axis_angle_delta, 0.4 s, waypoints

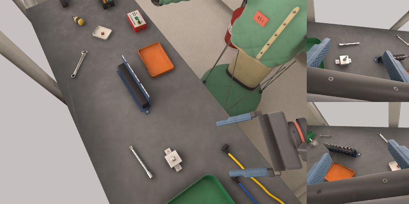R 510 -527 316, 88 33 -35, 32 -94 -8, 110. L 763 193 336, 68 -54 -49, -53 -83 18, 102. Camera 922 145 775, -23 -32 -92, -74 67 -5

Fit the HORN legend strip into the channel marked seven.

right position: 0.1 -0.1 -0.1; rotation: 0.15 -0.56 0.81 0.1
left position: -0.5 -8.9 -2.8; rotation: 0.57 0.44 0.69 7.5; gripper: 2.4
